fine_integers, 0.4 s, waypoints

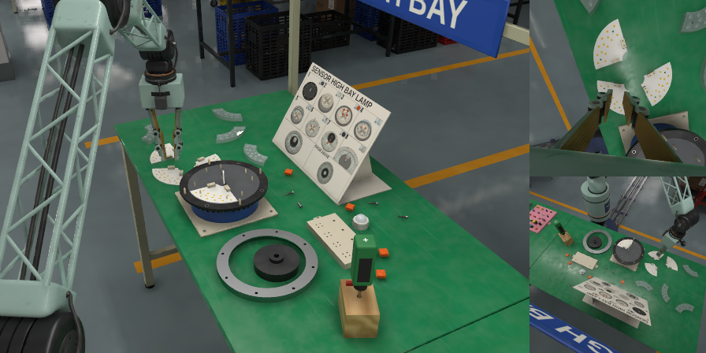R 837 -449 76, -3 0 -100, -38 -92 1, 28. Camera -591 -102 913, 76 -36 -54, -43 -90 -1
83741,-44927,7570,30808,-6084,-423,2799

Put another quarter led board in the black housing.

84523,-44876,2857,30818,-6162,8,2798
